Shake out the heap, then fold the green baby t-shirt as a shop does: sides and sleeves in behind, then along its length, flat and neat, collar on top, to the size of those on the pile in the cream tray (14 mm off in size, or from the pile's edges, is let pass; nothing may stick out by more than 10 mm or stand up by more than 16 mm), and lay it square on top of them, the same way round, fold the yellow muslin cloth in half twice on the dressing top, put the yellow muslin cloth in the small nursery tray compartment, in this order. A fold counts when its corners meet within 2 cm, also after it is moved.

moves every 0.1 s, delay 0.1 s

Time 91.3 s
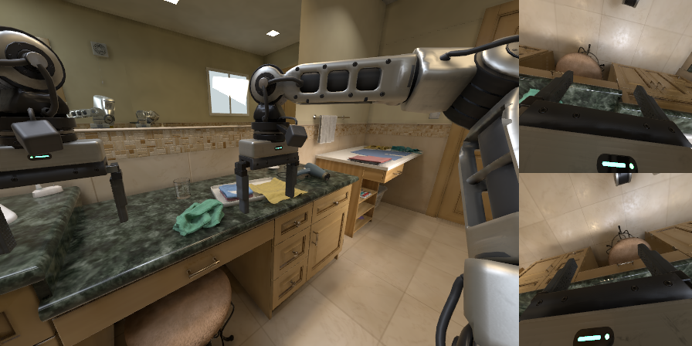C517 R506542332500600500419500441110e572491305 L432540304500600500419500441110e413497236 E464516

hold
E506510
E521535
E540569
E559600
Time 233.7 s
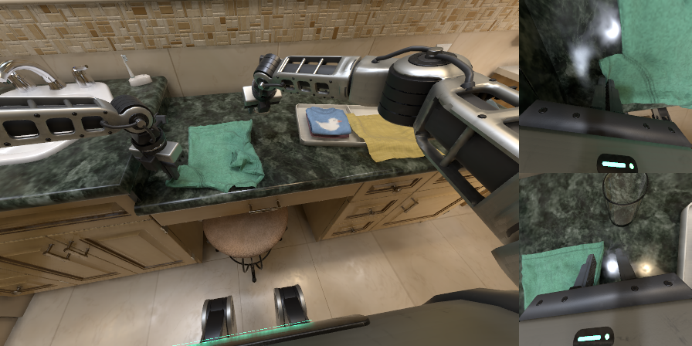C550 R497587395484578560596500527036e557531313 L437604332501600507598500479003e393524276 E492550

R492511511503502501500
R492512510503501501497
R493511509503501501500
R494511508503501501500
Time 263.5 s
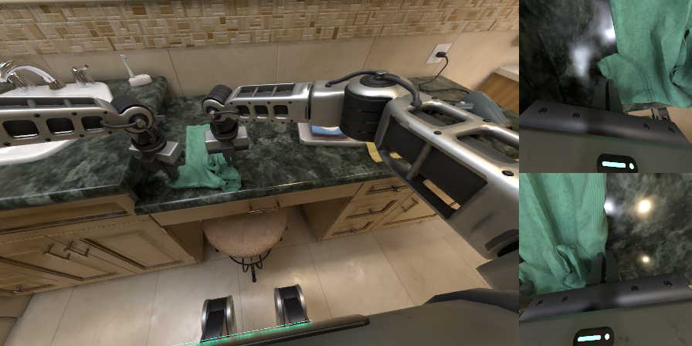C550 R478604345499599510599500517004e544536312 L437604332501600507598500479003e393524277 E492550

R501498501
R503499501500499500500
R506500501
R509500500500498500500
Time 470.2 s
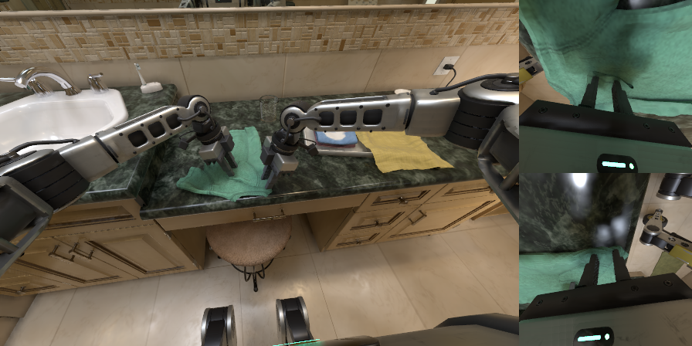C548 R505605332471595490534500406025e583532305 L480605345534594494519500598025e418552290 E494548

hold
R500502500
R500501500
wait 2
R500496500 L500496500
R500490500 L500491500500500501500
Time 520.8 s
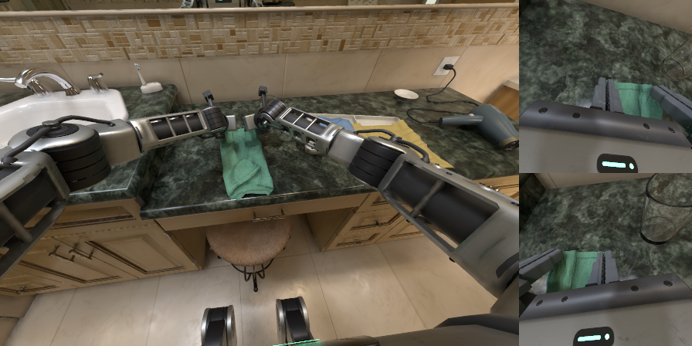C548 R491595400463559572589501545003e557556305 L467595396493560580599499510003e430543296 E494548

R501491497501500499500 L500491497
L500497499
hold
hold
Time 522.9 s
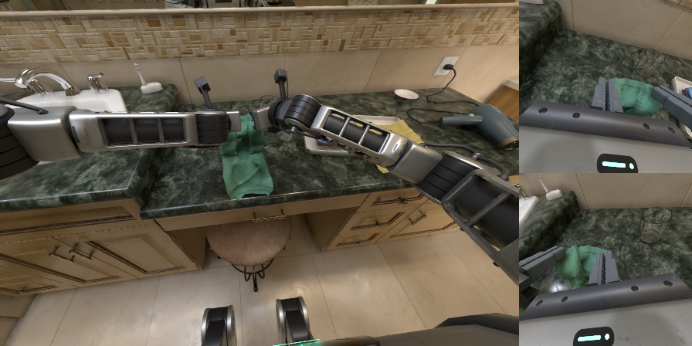C548 R497572373451544575584500555003e587559296 L473572368490543590599500511003e413533292 E494548

R505497477503497502500 L505497477503500500500e498499499
R505499478503497502500 L506500477503500500500e501491501
R505501478503497502500 L506501478504500501500e505482504
R505503479503498502500 L506503479504500501500e511477505
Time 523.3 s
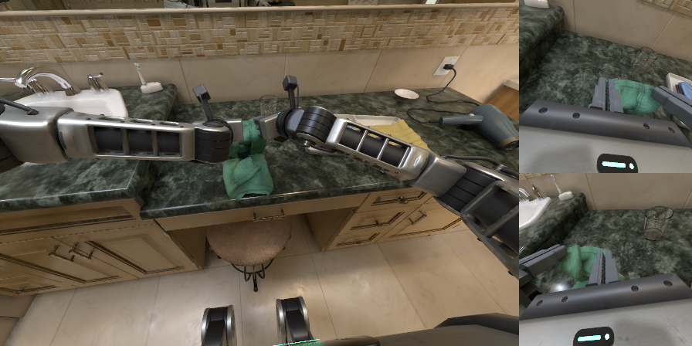C548 R499571363446539575581500558003e594561291 L475571358490538592599500511003e413529292 E494548

R505505479503498502500 L505505479503499501500e515477506
R504507478503497502500e511512483 L504507479503499500500e516479505
R504508478503497502500e504530474 L504508479503500500500e518482505
R504510480502497502500e495543466 L504510479503500501500e519486505
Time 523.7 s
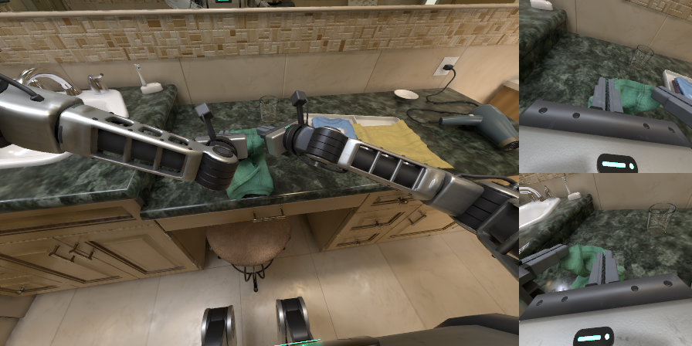C548 R501573353442534574579500561003e598568283 L477574349490534594599500511003e420520294 E494548

R505510480502498502500e491543461 L505510480503500501500e521490506
R505512480503498502500e490539459 L505513480503500500500e524494506
R505516480503498502500e490534458 L505515480503500500500e525497506
R505519480e491527458 L504518480e526502506
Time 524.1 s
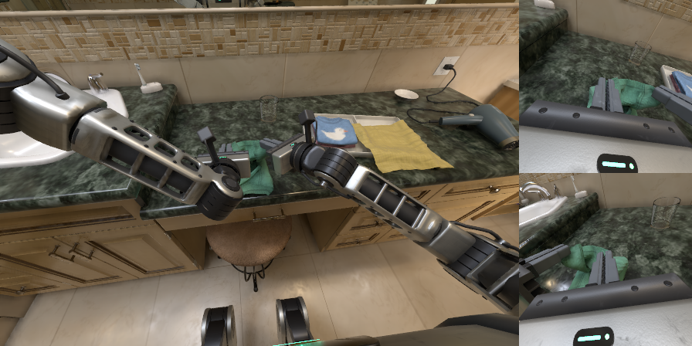C548 R504579345439529574577500564003e594585266 L479579340490529595599500511003e430517297 E494548

R505520481502499501500e493520460 L504520480502500501500e526507505
R504519483502499501500e496514467 L504519483e524510504
R502515487502499501500e499509475 L503515487502499500500e519509503
R501508492501499501500e499504486 L501508493501499500500
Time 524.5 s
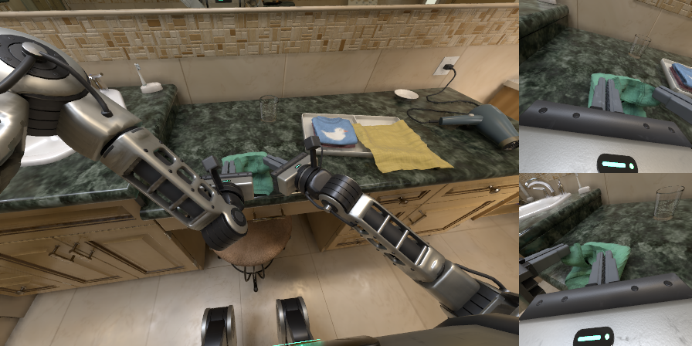C548 R505586338438526574576499565003e592592251 L481587333489526596599500511003e440521299 E494548

L500503497
hold
hold
hold
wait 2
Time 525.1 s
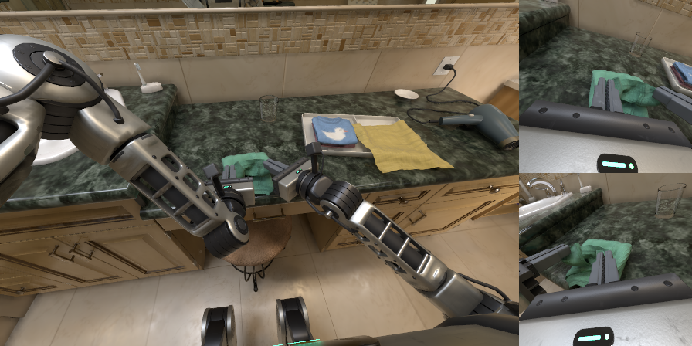C548 R506587337437526573576500565003e592592250 L481587332489526596599500511003e440521299 E494548

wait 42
R499496505e494502504 L499496505499500500500
R497491511499501499500e487505508 L498491510
R496488515498501498500e486503515 L497487515498500500500
R496486516498501498500e488500520 L496487517
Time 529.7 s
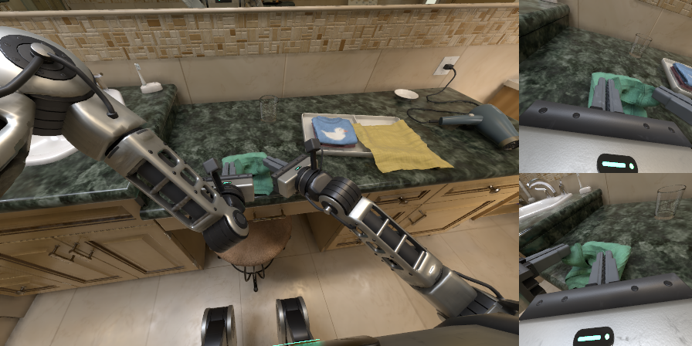C548 R505585340438527574576500565003e588593253 L480585335489527596599500511003e438517298 E494548

R497487517498502498500e490499522 L496487518497500499500
R496489518498502498500 L496489518497500499500
R495491519498502498500 L496491519497500500500
R496493520497503498500 L496493519496500500500
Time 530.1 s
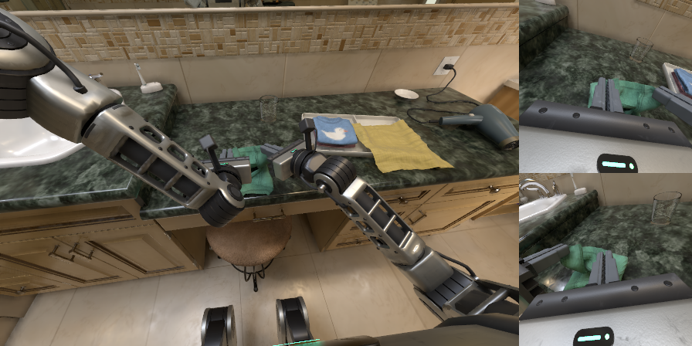C548 R503579347441531574578499563003e583592263 L478580343489531594599500511003e433512296 E494548

R496495520496503497500 L495494520495500499500
R495496521496503497500 L495495521495500499500e492490496
R495497521496504497500 L495497522495500500500e496492497
R496499521496504497500e490490522 L495499521495500500500e495495497
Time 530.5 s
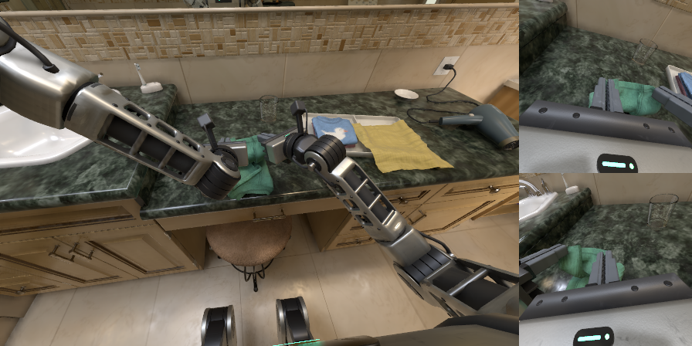C548 R501578356445538575581500559003e576590272 L477578352489538592599500512003e429508295 E494548

R495502523496504497500e491489523 L495502522495501499500e495499498
R495505525496504497500e487490521 L495504524495501499500e496501499
R494508525495503497500e483492518 L494507526494500499500e498503501
R495509524495503497500 L494510524494500499500e501506502
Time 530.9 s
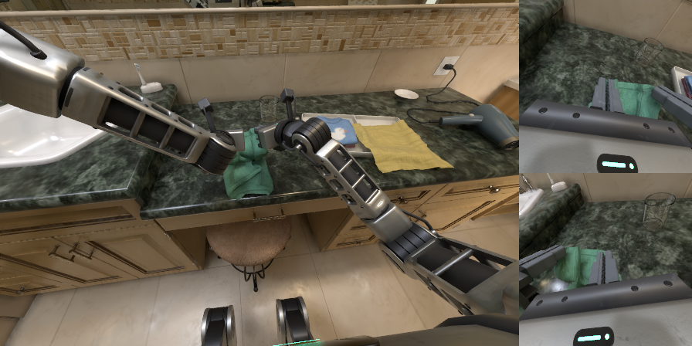C548 R499579366451545575584500554003e571586281 L474579362490545589599500511003e428508294 E494548

R496508519497503497500 L496510519496500500500
R497508513498503498500 L497508512497500500500
R499507504 L499506504
R501505496500499500500 L501504496501500500500
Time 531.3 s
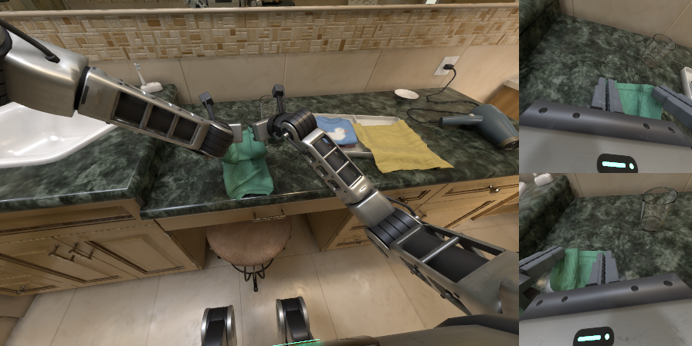C548 R497582374456550575586500551003e566584284 L473582369490550586599500511003e428510295 E494548

R503503489502498501500 L502503490502500500500
R504502485503498502500 L503503485503500500500
R504502483503498502500 L504502482503500501500
R504502481503497502500 L505502481504500501500e504500501
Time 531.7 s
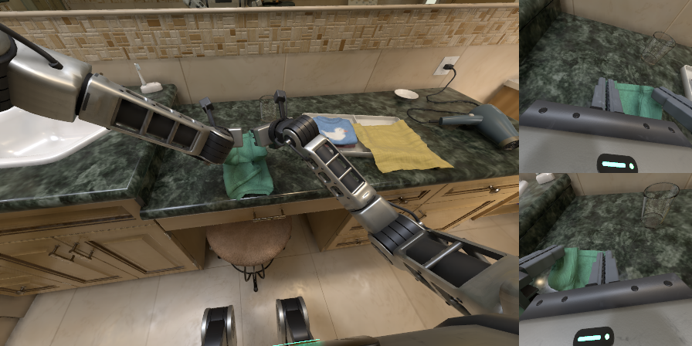C548 R498584369453547575585500553003e571587279 L474584364490547588599500511003e428512295 E494548

R505502480503497502500 L505502481504500500500
R505503480503497502500e510510480 L504503480504500500500
R504504480503497502500e509510479 L504504479504500501500
R504505480503496502500e512508479 L505505479504500501500
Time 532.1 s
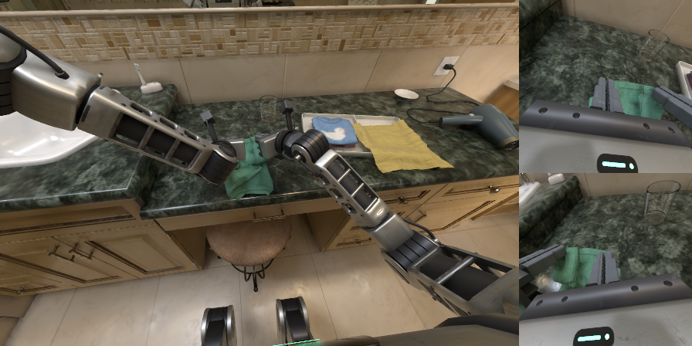C548 R500585360449542575582500557003e576591271 L475585356490542590599500511003e430513296 E494548

R505505479504496503500e515506478 L505505479505500501500
R505505478504497503500e516505477 L505506479505500500500
R505506479504497503500 L505506479505500500500
R504506481504497503500 L504506480504500501500
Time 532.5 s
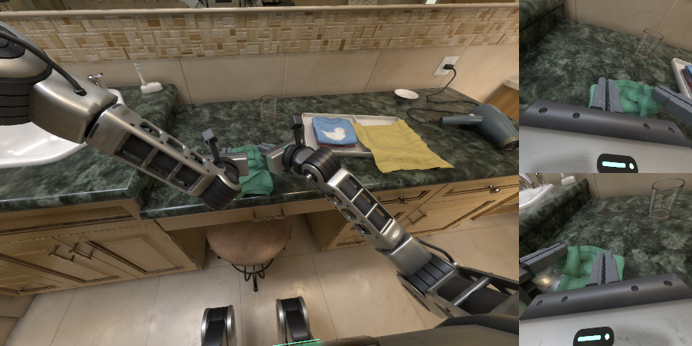C548 R502587351443536574579500561003e582593262 L478587347490535593599500511003e433517297 E494548

R504506482503497502500 L504506482504499501500
R503506483502498502500e507503479 L504506484e512509503
R503506485502498502500e501506477 L503506485503500500500e514505502
R503506486502498502500e498507477 L503506486e514505502
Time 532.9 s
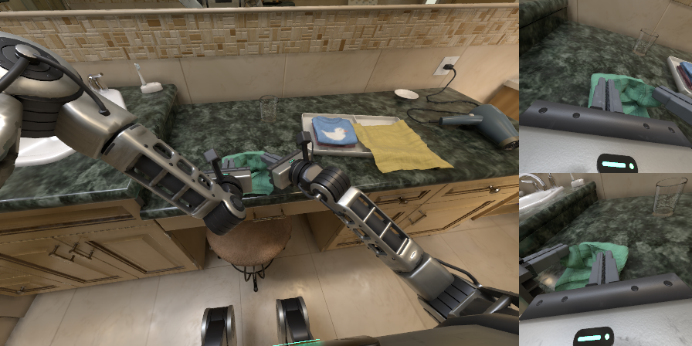C548 R504590343439531573577500564003e585595252 L479590339489531595599500511003e438521298 E494548

R503505488502498501500e499505481 L503506488502500501500e512506501
R502504491e500503485 L502504491e510505501
R501502495 L501502495501500500500
hold
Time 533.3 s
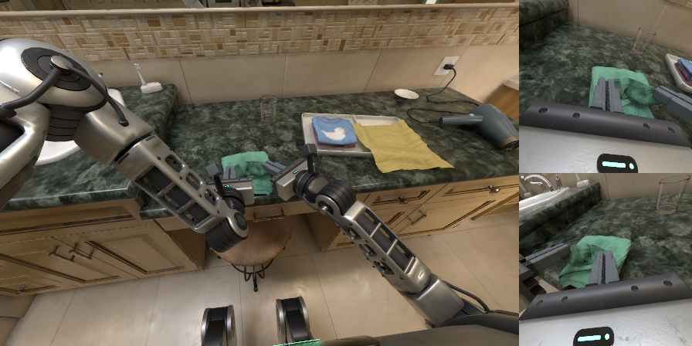C548 R505592339438528573576499565003e585596246 L480592334489528595599500511003e442523299 E494548

hold
L500500500
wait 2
R501501499500500500510 L499500499500500500509
R501501498500500500521e497502496 L499501498499500500520
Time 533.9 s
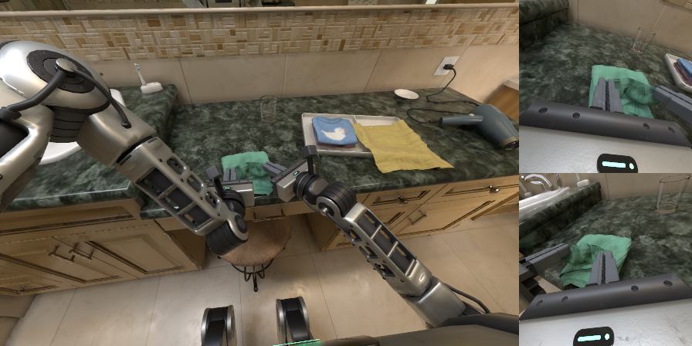C548 R505592339438528573576499565013e585596246 L480592334489528596599500511003e441523299 E494548

R502501498499500500500e497502496 L499501497
R503500498499500499503 L499500497498500500524
R505499496498500498500 L497500494498500500500
R507499494497500498500 L496499491497500500511
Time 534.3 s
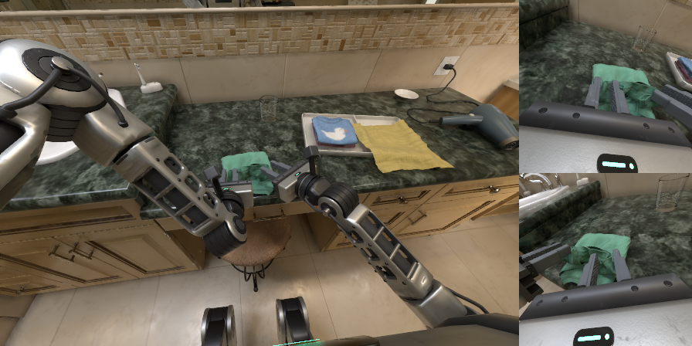C548 R507592337438531572576499565027e585596245 L480592332490530595599500511027e440522299 E494548

R509498492496500498500 L495498489495500500500
R511497491496500496503 L494496488494500499500
R511496492495500495500 L493496489494500499500
R509496495495500495500 L494497491494499499500
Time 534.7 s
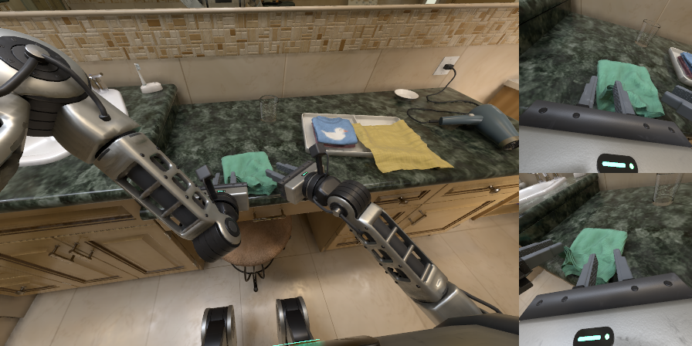C548 R511590334440538570576500565030e589595244 L477591328490537592599500511029e436519298 E494548

R507496498495501495500 L495496495493499499500
R505497500495503494500 L495496498492498500500
R504496501494507493500 L495496499492497500500e492487496
R504496502493509493500 L495496500492496499500
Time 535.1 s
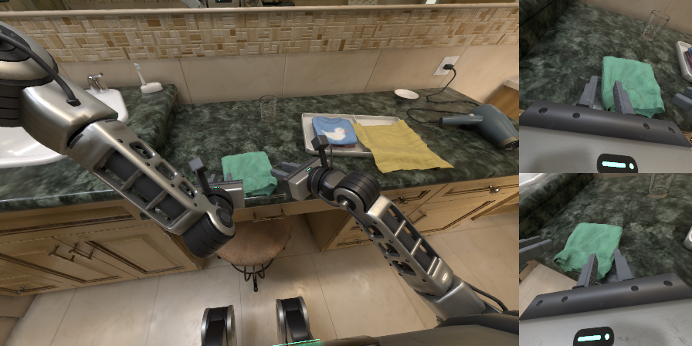C548 R513589333447549570579498561030e587595249 L475589326487547587599501514029e432514297 E494548

R504496502494509494500 L496496500493496499500
R500494501495507496500e500493523 L496497499494496499500
R497494500496506496500e536465548 L497497499495496500500
R504498501495509495500e552441563 L497497500494495499500
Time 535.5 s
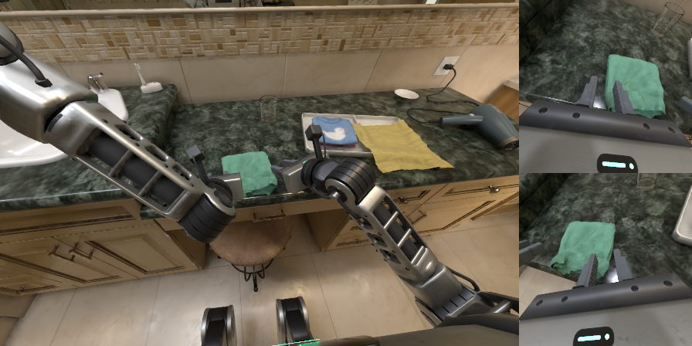C548 R513586334459557571585496553030e589590261 L473588326483555581598501520029e429511295 E494548

R512501503493514495500e531448553 L496496500493493499500
R510498503493515496500e501475534 L495496500492492498500
R505497501493515497500e485493523 L496497500492491498500
R503498501493513500500e482500516 L496498500493492497500
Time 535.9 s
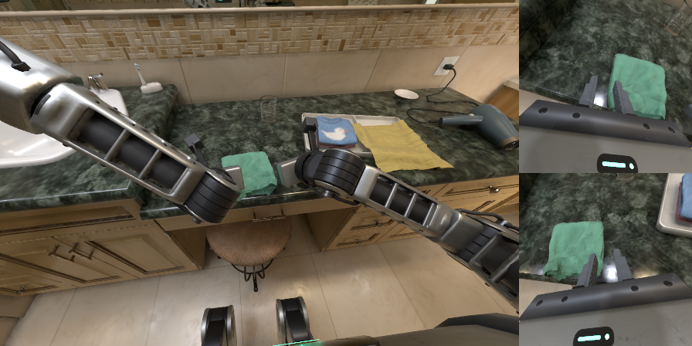C548 R517586335478566572594495534030e594577278 L471586326476565572595502531029e426509294 E494548

R502498501493512502500e487500512 L497498500493492496500
R501500501493510504500e492496511 L497500500494493495500
R500500502493509506500e498492510 L498500501495493494500
R500501502493509508497e499494507 L499502501495493493500
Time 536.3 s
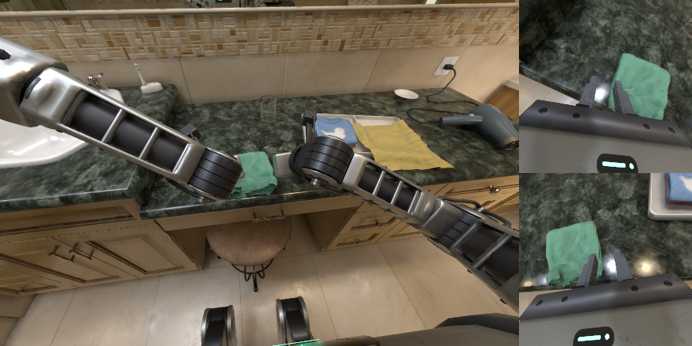C548 R518586335485572567598503519030e590575283 L470586326473573563591498541029e423509293 E494548

R500501501493509509500e498496504 L499502501495492492500
R499501502492510509500e498495506 L499502501495492491500
R499501502491510509500 L499501502496492490500
R499501502491510509500e497496506 L499501502496491490500
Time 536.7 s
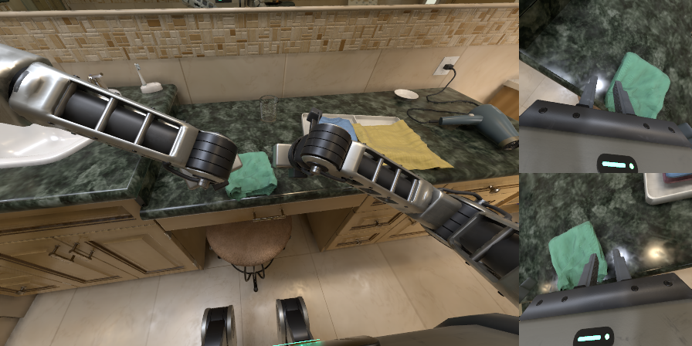C548 R517586336484578561598518503027e589573285 L470586326476580555585490552029e418511292 E494548

R499501503490511509500e498493508 L499501502496490490500
R499501503490512508500 L500501503496490489500
R498501503490512508500e494499505 L499502504496489489500
R498502503489512509500 L500502503495489489497
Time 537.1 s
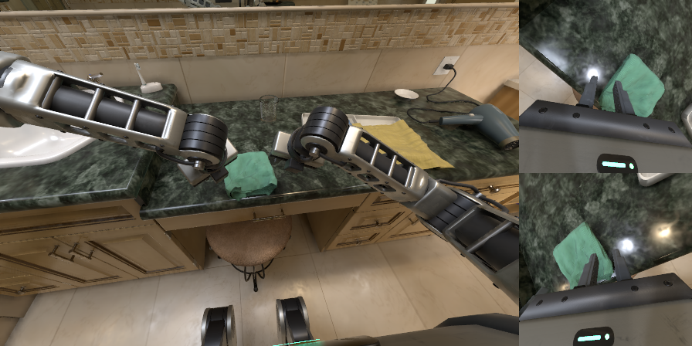C548 R517586337484584551594529483027e587572288 L470587328482587546574481565029e413513290 E494548

R499501504489512509500e496495505 L500501503495488488500
R499501504489513508500e498493507 L500501504495488488500
R499501504489513507500e495496506 L499501504495488489500
R498502503489513507500 L501501504495488489500
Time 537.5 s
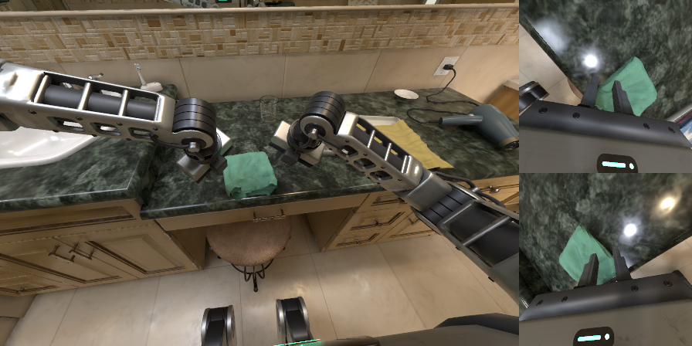C548 R516587339481590540585535460027e585570290 L470587329490592537557475578026e409516289 E494548

R498501503489513507500 L500500504495487489500
R498501504489513506500e496494507 L500501504495488489500
R499501504488513506500e498491508 L500501504495488489500
R499500504488513505500 L501501504495487489500
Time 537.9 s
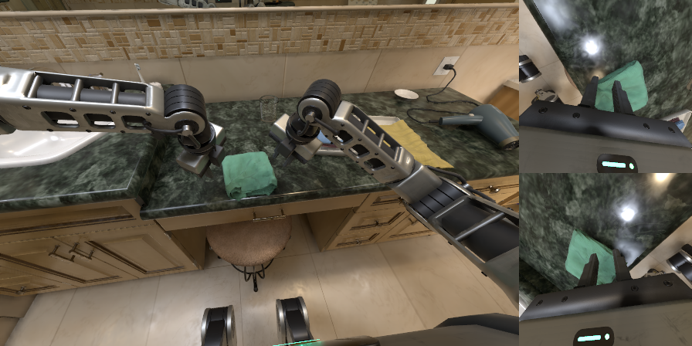C548 R516588340479594528571534439027e583569293 L470588331499596529537474589026e405519287 E494548

R498500503489513505500 L501501504494487490500
R498500503489513504500e494496505 L500500504494488491500
R499501504489512504500e497492506 L500500504494488491500
R498501504490512503500e498490507 L500500504494488491500
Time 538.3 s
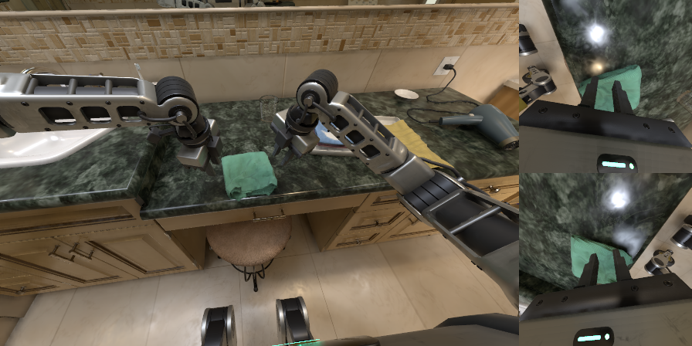C548 R515588342477596516556527422027e580567295 L470588333509597521516478596026e403522286 E494548

R498501503490512503500e499489507 L500501504494489491500
R498500503490511503500e500488507 L501500504494490492500
R499500503491510502500 L501500503494490493500
R499500503491510501500 L500500503494490494500
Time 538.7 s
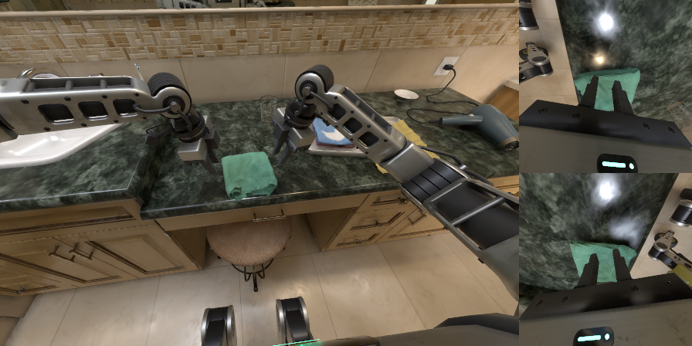C548 R514588343476597506541516410027e579563298 L470588334517597514498486599026e402525285 E494548

R499499503492509501500 L500500503495491494500
R499500503492509501500e497494504 L500500503495492495500
R499500502493508501500e501491505 L500500502495492495500
R499500502494507501500 L501500502495493496500
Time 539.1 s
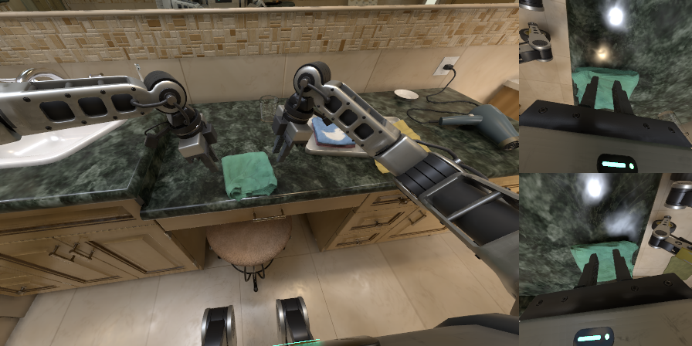C548 R514588344474597498529505404027e577560300 L470588335524597509484495599026e401526285 E494548

R499500502495506501500 L500500502496494497500
R499500501496504500500 L501500501497496498500
hold
L500500500
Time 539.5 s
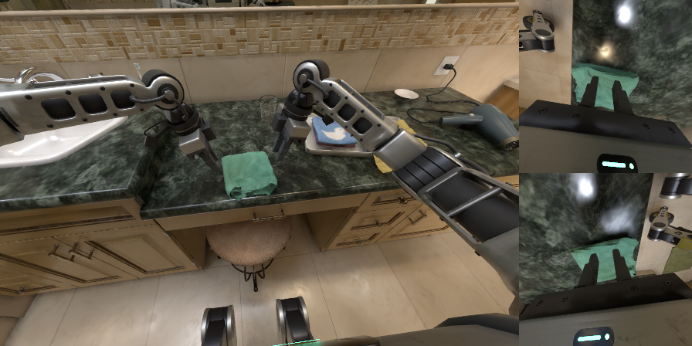C548 R513588345474596494522500403027e576559301 L470588336527596506478500598026e402527285 E494548

R501500500500500500500
hold
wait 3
L499499500
hold
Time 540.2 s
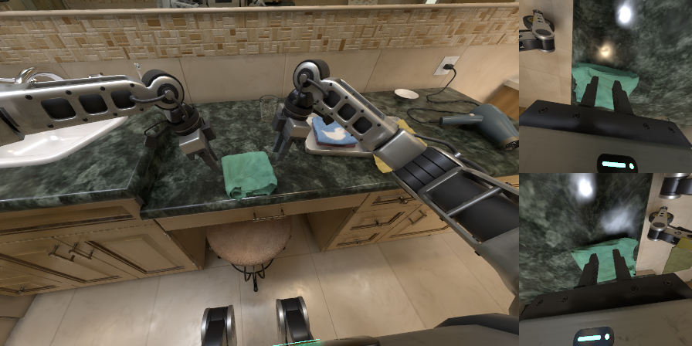C548 R513588345474596494522500403027e576559301 L470588336526596506478500598026e402527285 E494548

L500500500
hold
R499501501 L501501501
R495505505 L503505506
R490510509500500499500 L506511513500500501500
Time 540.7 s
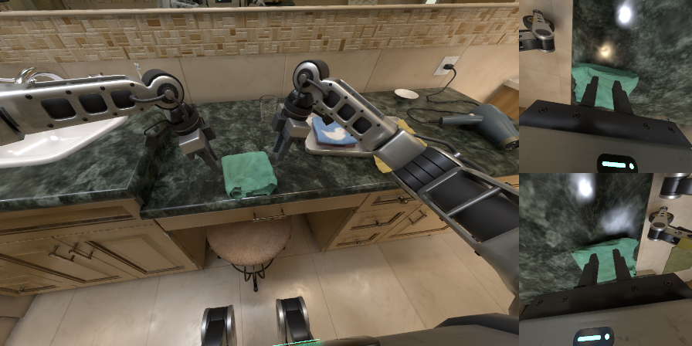C548 R513588346474596494522500403027e575559301 L471588337527596506478500598026e402527286 E494548

R486515512500500498500 L508516518499500502500
R484517513501500498500 L508517519499500502500
R487517512 L507517516
R490516509501500499500 L506516512501500501500
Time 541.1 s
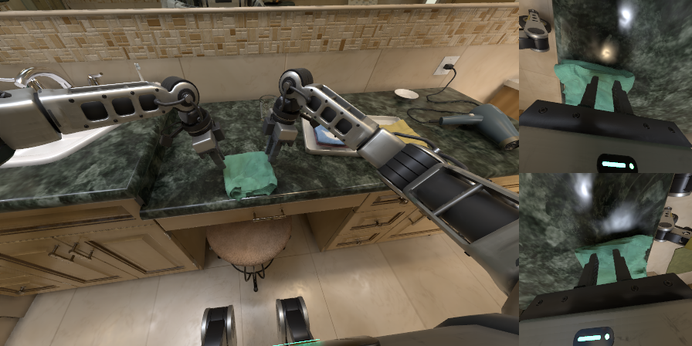C548 R507595351476597494522500403027e568559303 L474595344524597505478501598026e411531291 E494548

R494515504 L504515506
R497514501 L502514502
R499513500 L501513501500500500500
R500513500 L501512500
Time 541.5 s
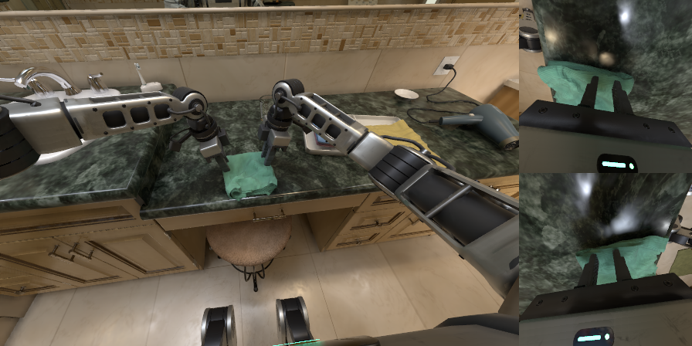C548 R505601352477597495522500403027e566561302 L475602346524597505478500598026e413534292 E494548

R500510499 L500509500
R500507499 L500507500
R500503497500501500500 L501504498
R501502494 L501502494500501500500
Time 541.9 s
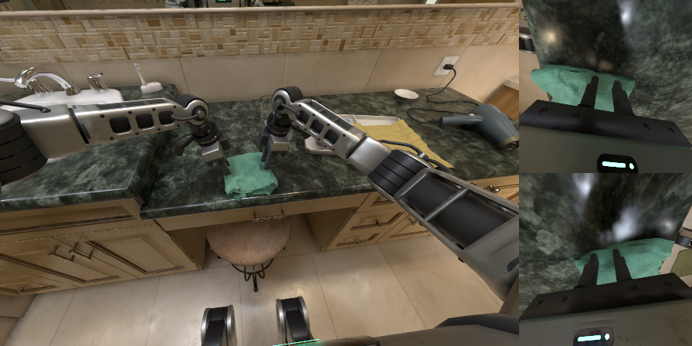C548 R505604352477597495522500402027e566562302 L475604346524597505478500598026e414536292 E494548

R502502488500502500500 L502502490500502500500e497496499
R503502484 L502502486500502500500
R503501481499503500500 L503502483499503500500
R503502480499503499500 L502502483499503500500
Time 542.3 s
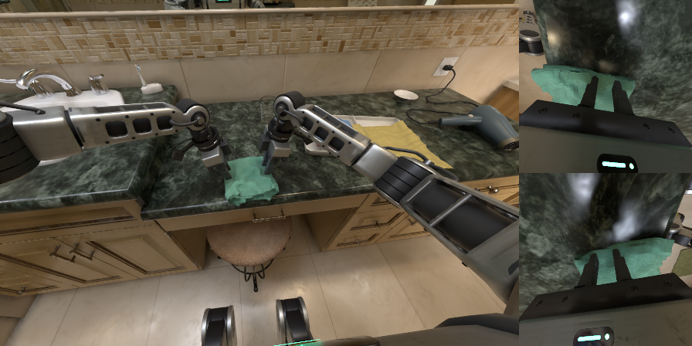C548 R506605346476597496519501402027e570565299 L476605341524597505482500598026e411535291 E494548

R504501480499503499500 L502502484499503501500
R504501482499503500500 L502502484
R503501487 L501501487500502500500
R503500491500501500500 L500500491
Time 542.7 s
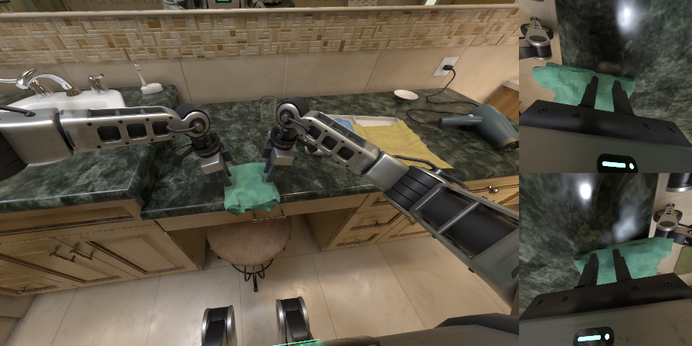C548 R507605339476597497515500401027e575568296 L477605335524597504485500599026e409534290 E494548

R504493495 L499494495500501499500
R506485499499500501500 L498485497500500498500
R506479501499500503500 L496478499500500498500
R505478501 L496478499500500498500
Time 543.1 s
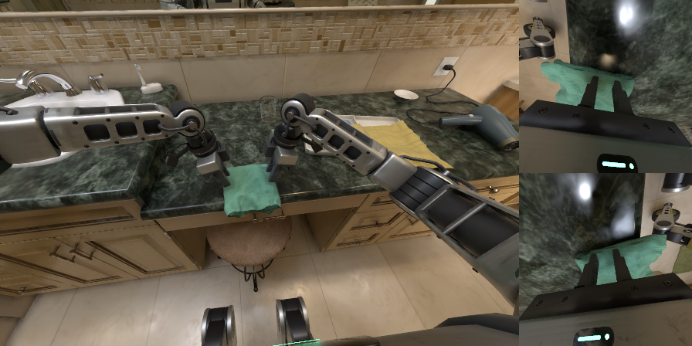C548 R509600338474597496515500401027e578566296 L476600333526597504486500599026e406532288 E494548

R503486501 L497486500
R501494501500500501500 L499495500
hold
hold
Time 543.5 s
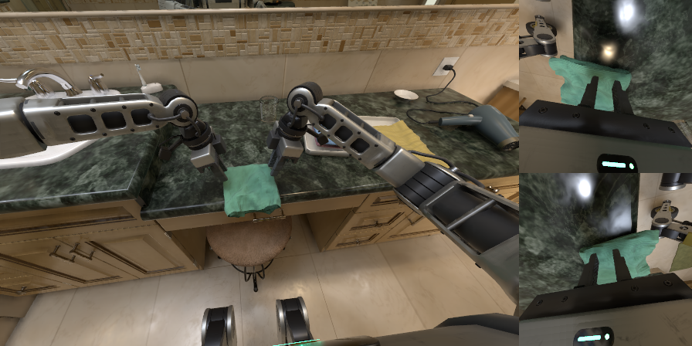C548 R510596338473596496515500401027e578565297 L475596333527596504486500599026e404531287 E494548

R500500496502499502500 L501500496503502498500
R501500492505497505503 L501499492506503496504
R502499488508496508500 L501499488509504494500
R502499486508495509504 L502499487511505493500
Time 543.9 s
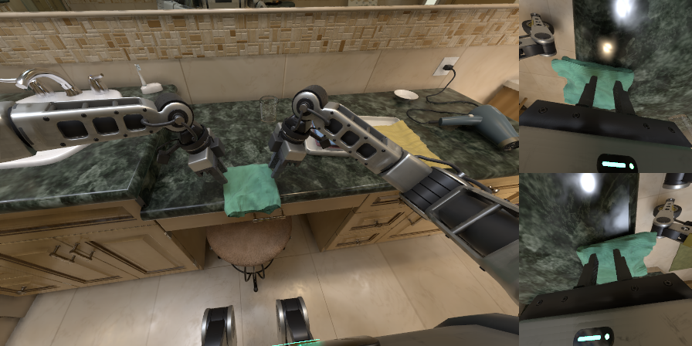C548 R510596335467594502518508402030e583567293 L476596330532594511489492599030e400531284 E494548

R503499485509494510500 L502499485512505493500
R503498484510494511503 L502498484513506493505
R503498482511494511500 L502498482514506493500
R503497482512494511504 L502497482515506493503
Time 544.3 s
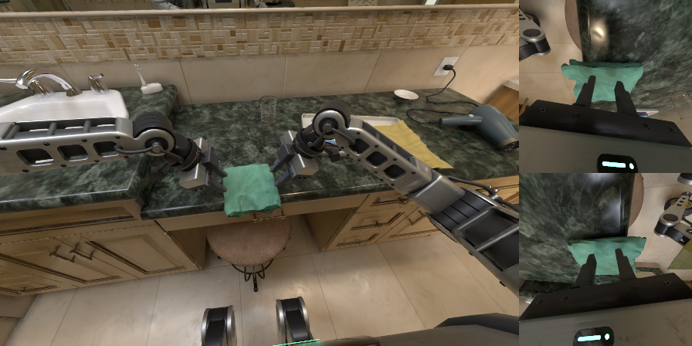C548 R512595328452587512524526406035e594571283 L477595323543587525496474596035e391534276 E494548

R503497481513494511500 L503497482515506493500
R503497481514494511503 L503497481516506493504
R503497482514495511500 L502497481517505493500
R504497482514495511503 L502497481517505494503e485520472
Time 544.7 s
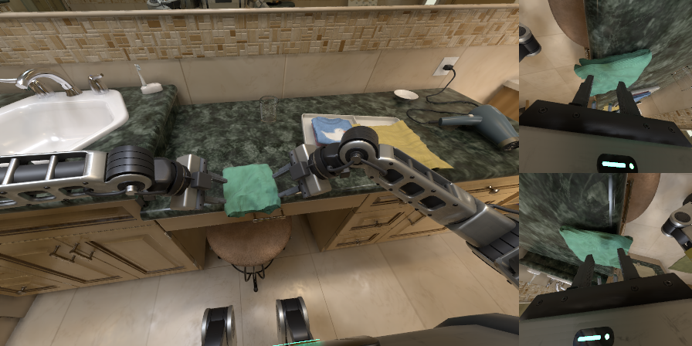C548 R513594320437574524525548416042e606572269 L478594315554574541500452588042e383538265 E494548

R504497482515495510500 L502497483517504495500e488525471
R504497484515496509500 L501496484517504496500e490524470
R503496485515497508500 L500496485517503497500e493521471
R503497487514498506505 L501497487516502498505e495522472
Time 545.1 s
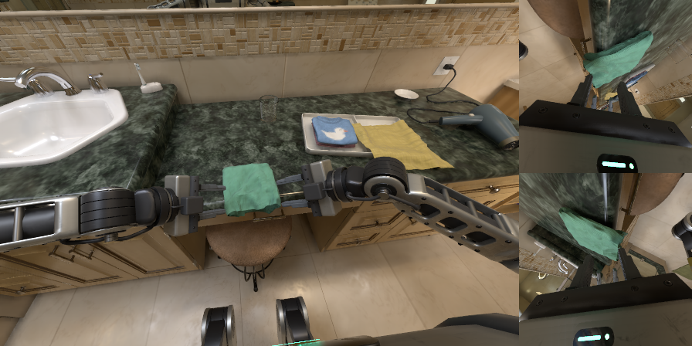C548 R515591313427559534522569431045e616568255 L478591308561558554501432573045e378547252 E494548

R503498491512499504500 L501498490513501499500e499528471
R502499494509499503500 L500498494510501500500e503532470
R502499495507499503500 L500499495508500501500e507535468
R502499496507500502500 L501500495508500501500e511537465
